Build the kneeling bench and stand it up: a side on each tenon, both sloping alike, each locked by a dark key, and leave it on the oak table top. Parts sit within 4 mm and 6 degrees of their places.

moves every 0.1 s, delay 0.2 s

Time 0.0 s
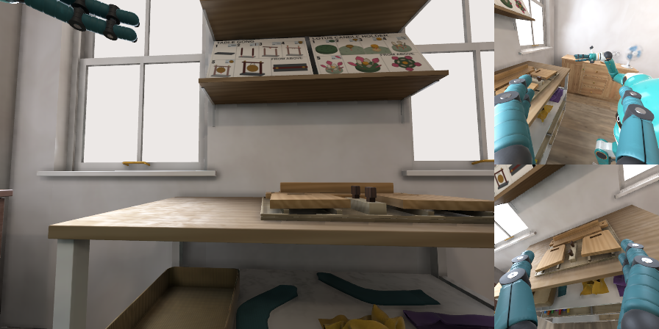C497 R598467305494518598593536499126t500425646i512574647m488574647e633506202 L459450295599506509510492401126t500575645i512426647m488426647e382518283 E514496

hold
R500497500 L500497500
R500489499e499495504 L500490499e504492504
R500480499e498489506 L500481499501500500500e507484506
R500475500501500500500e498482505 L500475499e506478505
R500474500e500479504 L500474500e504475505
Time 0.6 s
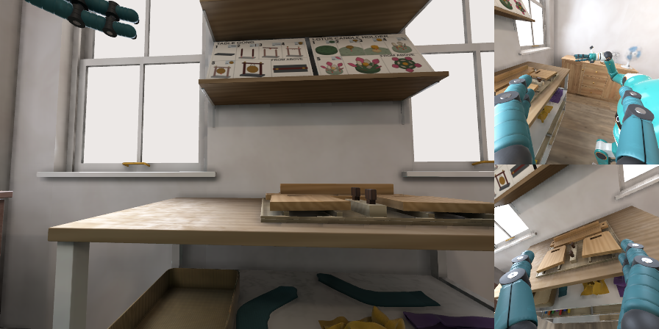C497 R598466305494518598593536499126t500425646i512574647m488574647e633508203 L459449294599506509509492401126t500575645i512426647m488426647e382519284 E514496

R500474500e500478504 L500474500e503475504
R500479500e499480503 L500479500e504480501
R500488501499500500500e497487499 L500487501e506488498
Re497495499 L500496502499500500500e505496498
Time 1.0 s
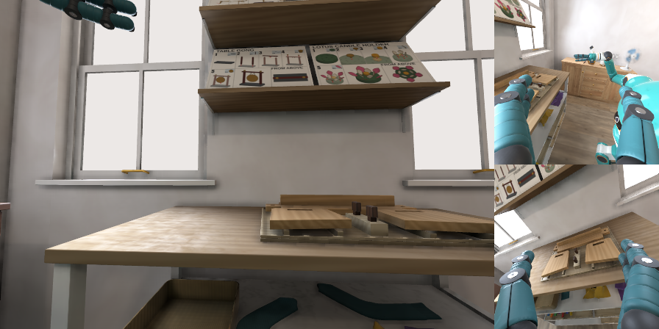C497 R598464304494517598593536499126t500425646i512574647m488574647e632508204 L459447293599506509509493401126t500575645i512426647m488426647e385517285 E514496

R500501501
hold
hold
hold
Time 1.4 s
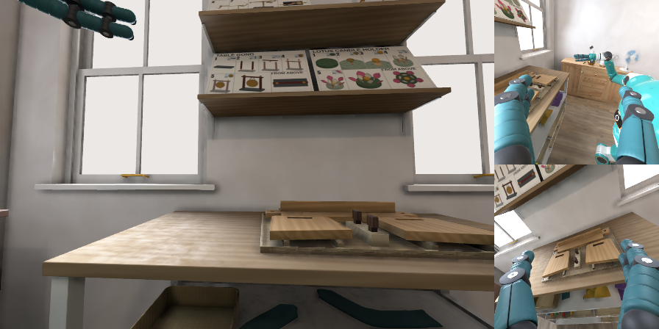C497 R598467304494518598593536499126t500425646i512574647m488574647e632510204 L459450294599506509509492401126t500575645i512426647m488426647e386519284 E514496

E500518
hold
hold
hold
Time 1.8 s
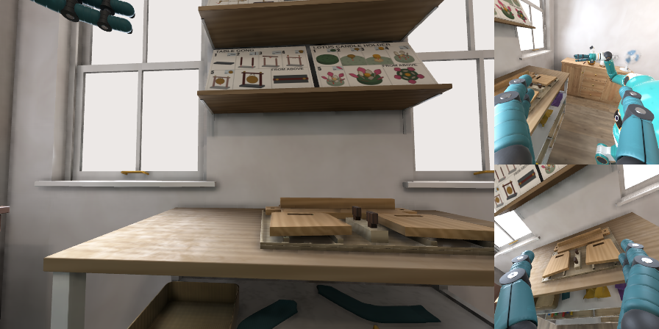C498 R598466304494518598593536499126t500425646i512574647m488574647e632509203 L459449293599506509509492401126t500575645i512426647m488426647e386518284 E514498

hold
hold
E497502
E481511
E459524
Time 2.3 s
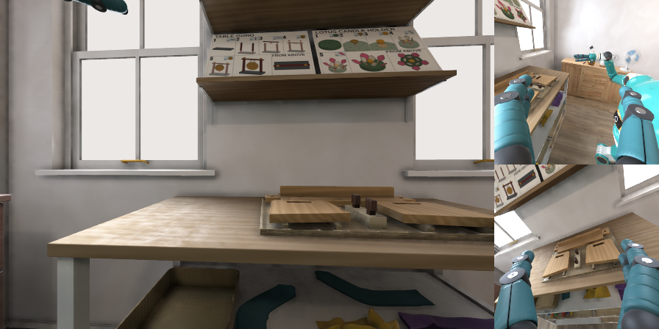C500 R598465303494518598593536499126t500425646i512574647m488574647e632508203 L459448293599506509509492401126t500575645i512426647m488426647e386518284 E514500

E445532
E450529
hold
hold
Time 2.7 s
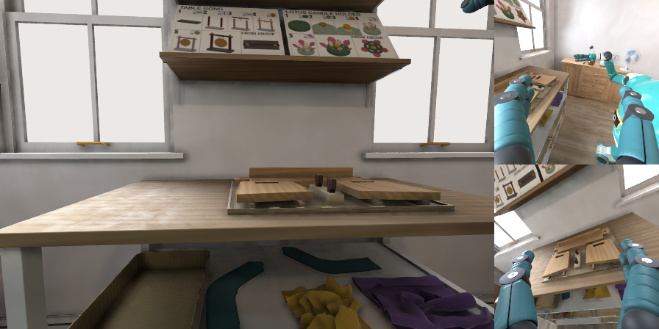C506 R581462320476518595592536516126t500425646i512574647m488574647e633505228 L447445284596506527528492404126t500575645i512426647m488426647e377515261 E503506

hold
hold
hold
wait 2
Lt500502499i500498499m500498499
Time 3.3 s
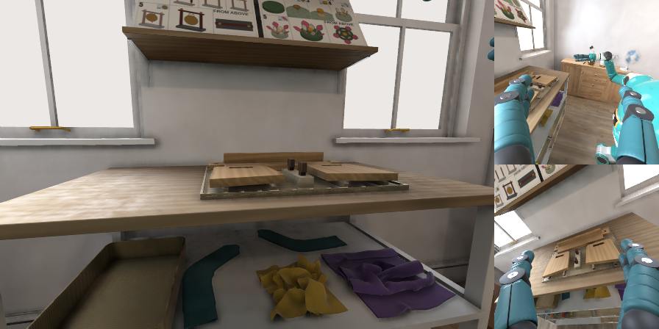C508 R576461324471518594591536521126t500425646i512574647m488574647e633504235 L444444281594506532533492406126t500575645i512426647m488426647e375514255 E500508

Lt500509495i500491496m500491496
Lt500518488i500481489m500481489
Lt500523483i500476485m500476485
Lt500519485i500481486m500481486
Lt500510491i500489491m500489491
hold
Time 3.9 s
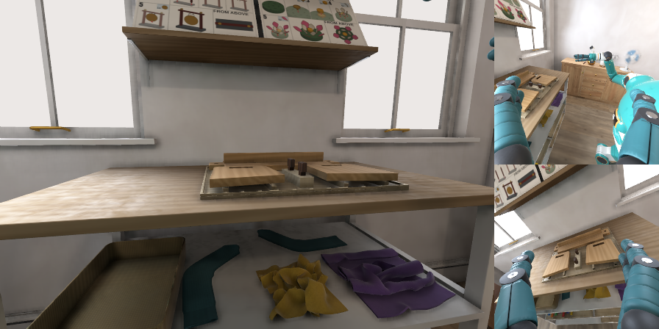C508 R576461324471518594591536521126t500425646i512574647m488574647e633504235 L444444281594506532533492406126t500596632i512405635m488405635e375514255 E500508

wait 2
Rt500498499i500502499m500502499
Rt500491495i500509496m500509496
Rt500482488i500519489m500519489
Rt500477483i500524485m500524485
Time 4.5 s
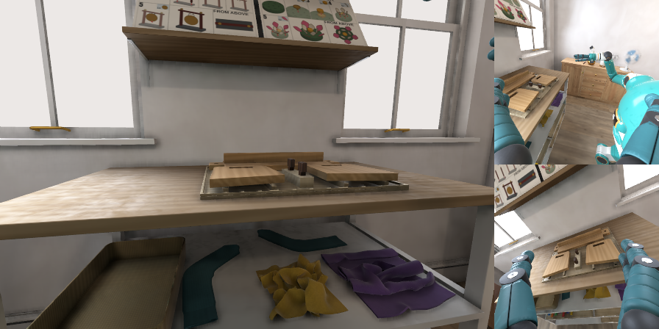C508 R576461324471518594591536521126t500424645i512575646m488575646e633504235 L444444281594506532533492406126t500602626i512399629m488399629e375514255 E500508

Rt500481485i500520486m500520486
Rt500490491
Rt500496496
hold
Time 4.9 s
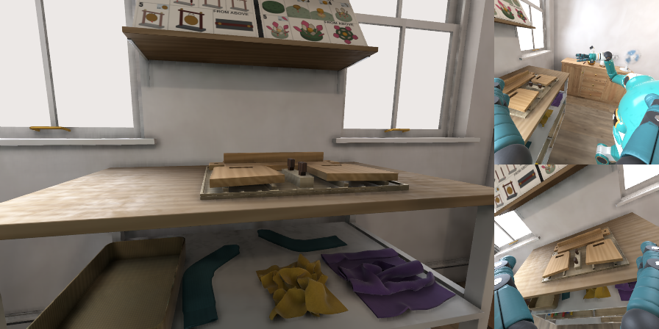C508 R576461324471518594591536521126t500400628i512599631m488599631e633504235 L444444281594506532533492406126t500602626i512399629m488399629e375514255 E500508

hold
R484500504495497506500t500509507i500491505m500491505 L501497504493501498500t500492508i500510506m500510506
R466500509490493513500t500512510i500487508m500487508 L501494508486501496500t500488510i500513508m500513508
R449501513486490518500t500512510i500488508m500488508 L500493514480501495500t500487510i500513508m500513508
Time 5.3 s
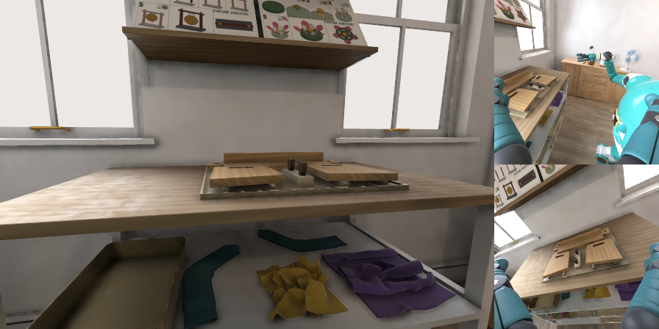C508 R575462324471518594590537521126t500398626i512602629m488602629e633504235 L444444281595506532532491406126t500601626i512399630m488399630e375514255 E500508

R439503513482489521500t500511509i500489508m500489508 L500494518476501495500t500485511i500511508m500511508
R435506510477489521500t500512508i500488508m500488508e488472547 L501496521474499495500t500488508i500512508m500512508
R434508506475490520500t500506503i500493504m500493504e479480552 L501499522473498495500t500487508i500512508m500512508
R433511502473492518500t500503502i500495503m500495503e470489556 L500501524473496496500t500487504i500513505m500513505
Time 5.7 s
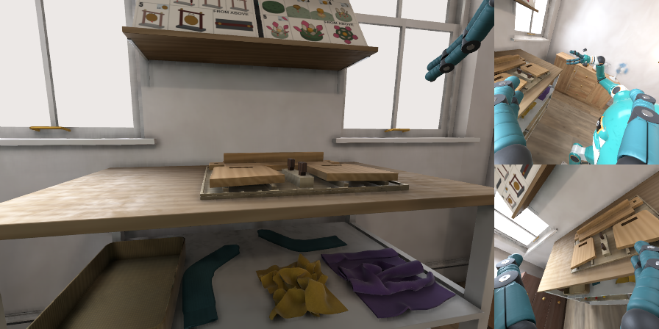C508 R549463330449530580570569519126t500415640i512585641m488585641e631491253 L444441289596510528529455416126t500583641i512416641m488416641e370506254 E500508

R433514499470493516500t500504502i500494502m500494502e464499556 L500504525473495497500i500513503m500513503
R434517495468494514500t500513506i500488505m500488505e456502554 L499507526474493498500t500494500i500511501m500511501
R435519491467496511500t500499500i500499501m500499501 L499511527474492499500t500499500i500512500m500512500
R436522488466499508500t500508503i500495502m500495502 L498513528475491500500t500499500i500512500m500512500
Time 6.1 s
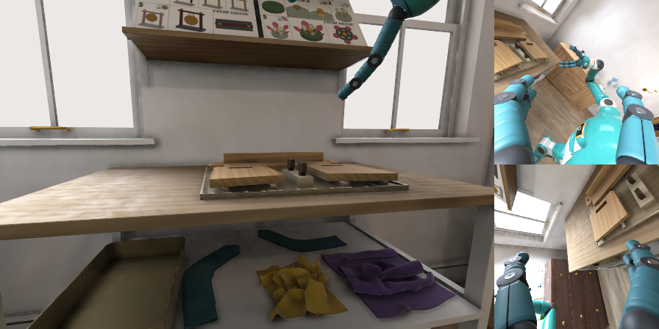C508 R519469329432545558549586490126t500423644i512576645m488576645e616488277 L445443299594517529531424443120t500570645i512433647m488433647e366497251 E500508

R438525486464502505500t500495498i500505498m500505498 L498515528475490501500t500494500i500512500m500512500
R442529484462505501500 L497517528475488502500t500490500i500512500m500512500
R445532483462509497500 L496519529476487503500t500489500i500512500m500512500
R448535482463513493500t500498499 L495521529477486503500t500490500i500512500m500512500
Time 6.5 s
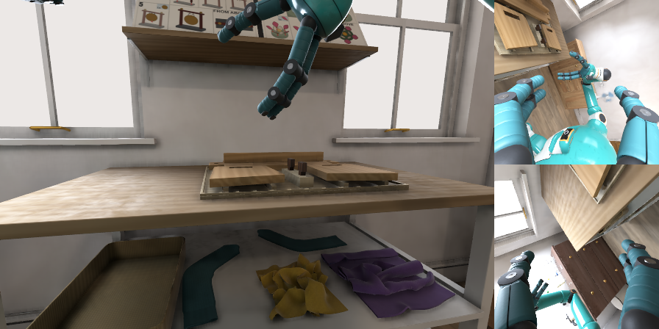C508 R493481323429563530541573445126t500422644i512577645m488577645e593489294 L444450312589530533538410480099t500564646i512448647m488448647e363486249 E500508

R452536482464517490500 L495522528477485503500t500491500i500512500m500512500
R459535484466522487500 L496522527478484502500t500491500i500512500m500512500
R465533486470524485500 L496521526479485501500t500490500i500510500m500510500
R473526489478521487500 L497516520483487500500t500490500i500505500m500505500
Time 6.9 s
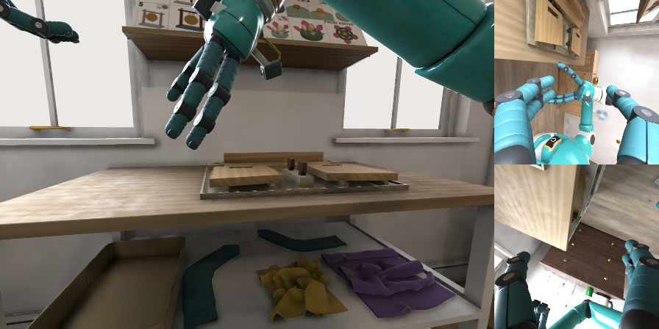C508 R472497315443582506529527408126t500420643i512579644m488579644e569487302 L441460324580546538541411520072t500552646i512462647m488462647e361472247 E500508

R482518493486517490500 L499510513488491499500t500490500i500504500m500504500
R491509497493510495500 L501504506493495500500t500490500i500502500m500502500
Lt500500499
R500500500500500500500 L500500500500500500500t500494499i500506499m500506499
